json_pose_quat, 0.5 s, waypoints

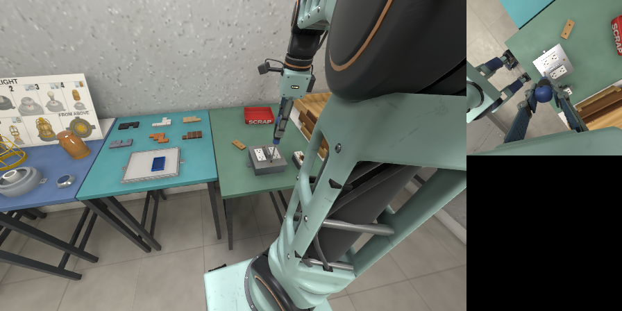R 389 -147 224, 1 3 -100, 91 -41 -1, 31. Base. Camera -2 114 549, 68 -18 -71, -26 -97 0
{"arm": {"position": [0.389, -0.147, 0.224], "rotation": [0.010, -0.839, -0.545, -0.011], "gripper": 0.031}, "base": [0.000, 0.000, 0.000]}

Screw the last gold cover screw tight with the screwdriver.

{"arm": {"position": [0.390, -0.147, 0.221], "rotation": [0.014, -0.646, -0.764, -0.008], "gripper": 0.001}}
